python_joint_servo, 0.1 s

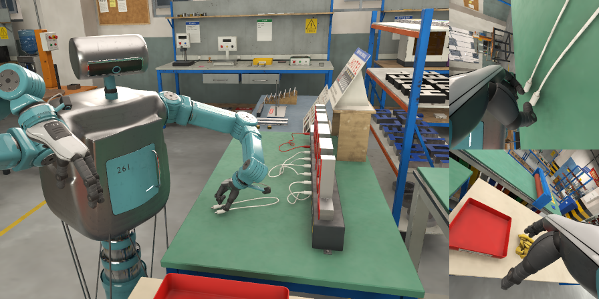R joints 145 79 -97 120 93 -91 41, 416 -355 371, 0 0 -100, 100 0 0, 96, tips 15 -12 123, 21 106 124, 4 106 125. L joints 71 49 -86 102 108 -104 -167, 310 224 25, -28 -43 -86, 84 -54 0, 11, tips 18 -28 106, 18 -66 107, 6 -43 74. Torso joints 286. Base. Camera 1009 -686 675, -56 76 -35, 81 58 -3
right.servo_j([2.529, 1.380, -1.700, 2.101, 1.616, -1.586, 0.717])
right.gripper.move(0.096)
right.move_thumb(0.015, -0.012, 0.123)
right.move_index(0.021, 0.106, 0.124)
right.move_middle(0.004, 0.106, 0.125)
left.servo_j([1.247, 0.847, -1.501, 1.785, 1.890, -1.824, -2.909])
left.gripper.move(0.011)
left.move_thumb(0.018, -0.028, 0.106)
left.move_index(0.018, -0.066, 0.107)
left.move_middle(0.006, -0.043, 0.074)
torso.move(0.286)
base.move(0.000, 0.000, 0.000)

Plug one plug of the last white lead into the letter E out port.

left.servo_j([1.219, 0.832, -1.506, 1.746, 1.860, -1.798, -2.938])
left.gripper.move(0.012)
left.move_thumb(0.018, -0.028, 0.107)
left.move_index(0.017, -0.066, 0.107)
left.move_middle(0.006, -0.044, 0.074)
